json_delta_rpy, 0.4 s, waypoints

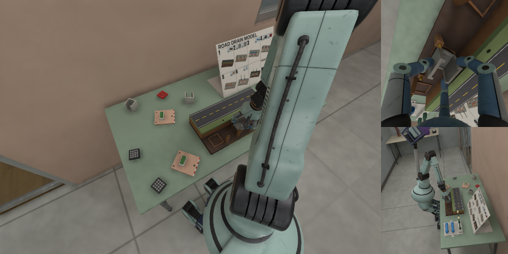R 173 -329 77, 16 -3 -99, 96 -20 17, 52, tips 0 -32 146, 30 18 146, -30 18 146. Base. Camera 27 162 704, 40 -37 -84, -68 -73 0

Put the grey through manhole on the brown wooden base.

{"arm": {"position": {"x": -0.6, "y": 0.0, "z": -7.6}, "rotation": {"roll": 0.3, "pitch": -0.3, "yaw": 0.3}, "grip": 0.26, "thumb": {"thumb_x": 0.0, "thumb_y": 10.4, "thumb_z": -3.2}, "index": {"index_x": -16.9, "index_y": -6.4, "index_z": -5.1}, "middle": {"middle_x": 15.9, "middle_y": -6.8, "middle_z": -5.0}}, "base": {"forward": 0.1, "left": 0.0, "turn_left": 0.0}}
